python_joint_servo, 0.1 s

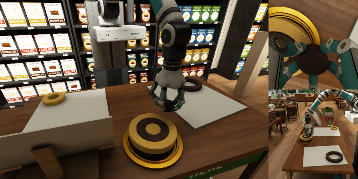R joints -6 54 85 0 42 -46, 662 67 128, 0 0 -100, 62 78 0, 51, tips 0 -34 146, 31 -10 146, 20 27 146, -20 27 146, -31 -10 146. Torso joints 873. Base. Camera 1014 -206 431, -82 32 -48, 37 93 -1
arm.servo_j([-0.109, 0.936, 1.481, 0.006, 0.725, -0.797])
arm.gripper.move(0.051)
arm.move_thumb(0.000, -0.034, 0.146)
arm.move_index(0.031, -0.010, 0.146)
arm.move_middle(0.020, 0.027, 0.146)
arm.move_ring(-0.020, 0.027, 0.146)
arm.move_little(-0.031, -0.010, 0.146)
torso.move(0.873)
base.move(0.000, 0.000, 0.000)

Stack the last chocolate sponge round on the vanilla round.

arm.servo_j([-0.035, 0.986, 1.385, -0.001, 0.771, -0.865])
arm.gripper.move(0.035)
arm.move_thumb(0.000, -0.031, 0.146)
arm.move_index(0.029, -0.008, 0.145)
arm.move_middle(0.017, 0.024, 0.145)
arm.move_ring(-0.017, 0.024, 0.145)
arm.move_little(-0.028, -0.009, 0.145)
